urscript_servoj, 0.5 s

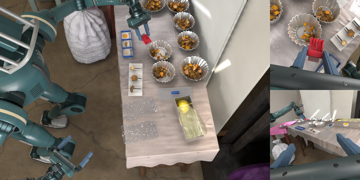R joints -38 51 29 128 -44 50 -82, 340 -237 150, 46 89 -7, 89 -46 7, 110. L joints 38 62 -19 88 -96 84 -33, 519 402 109, 37 -37 -85, -69 -73 2, 40. Torso joints 245. Base. Camera 620 -572 1471, -6 43 -90, 99 17 1
servoj([-0.6577, 0.8953, 0.5002, 2.2281, -0.7619, 0.8669, -1.4293]) # right
rq_move(0) # right
servoj([0.6553, 1.0793, -0.3267, 1.5443, -1.6687, 1.4708, -0.5733]) # left
rq_move(163) # left
set_torso([0.245])
set_base([0.000, 0.000, 0.0000])

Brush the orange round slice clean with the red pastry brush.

servoj([-0.6585, 0.8958, 0.5019, 2.2291, -0.7617, 0.8666, -1.4280]) # right
servoj([0.7631, 0.9289, -0.4933, 1.8773, -1.9374, 1.6329, 0.0962]) # left
rq_move(186) # left
set_base([0.000, 0.000, 0.0001])
